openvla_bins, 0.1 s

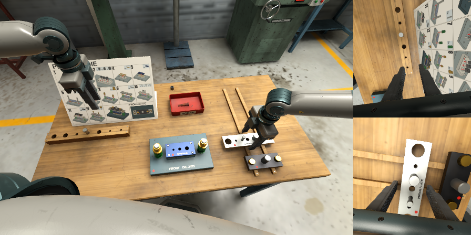R 323 96 723, 0 56 83, 12 82 -55, 76. L -313 -60 620, 0 56 83, -12 -82 56, 36. Base. Head 12 56. Camera 690, 0 -56 -83

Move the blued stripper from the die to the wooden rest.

120 123 117 128 128 128 151 128 128 128 128 128 128 72 128 128 128 128 128
